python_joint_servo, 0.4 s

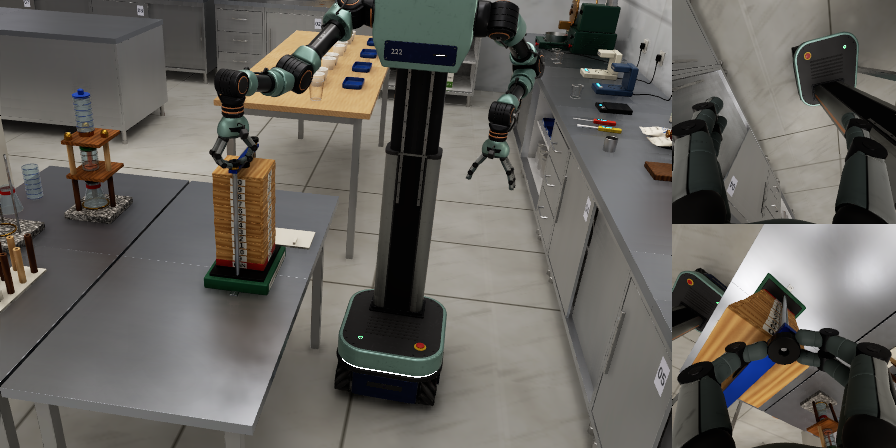R joints 50 23 50 15 -103 29, 619 -451 402, 0 0 -100, 72 -69 0, 26, tips 0 -24 130, 12 19 131, -12 19 131. L joints -59 24 138 12 -77 92, 124 281 251, 0 0 -100, -27 -96 0, 126, tips 0 75 145, 12 -74 147, -12 -74 147. Torso joints 934. Base. Camera 2212 133 1085, -88 -16 -45, -20 98 4
right.servo_j([0.877, 0.402, 0.877, 0.260, -1.789, 0.509])
right.gripper.move(0.026)
right.move_thumb(0.000, -0.024, 0.130)
right.move_index(0.012, 0.019, 0.131)
right.move_middle(-0.012, 0.019, 0.131)
left.servo_j([-1.026, 0.412, 2.400, 0.213, -1.342, 1.603])
left.gripper.move(0.126)
left.move_thumb(0.000, 0.075, 0.145)
left.move_index(0.012, -0.074, 0.147)
left.move_middle(-0.012, -0.074, 0.147)
torso.move(0.934)
base.move(0.000, 0.000, 0.000)

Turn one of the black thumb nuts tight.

right.servo_j([0.866, 0.402, 0.897, 0.259, -1.796, 0.773])
right.gripper.move(0.006)
right.move_thumb(0.000, -0.008, 0.121)
right.move_index(0.012, 0.006, 0.124)
right.move_middle(-0.012, 0.007, 0.124)
left.servo_j([-1.028, 0.413, 2.401, 0.212, -1.340, 1.604])
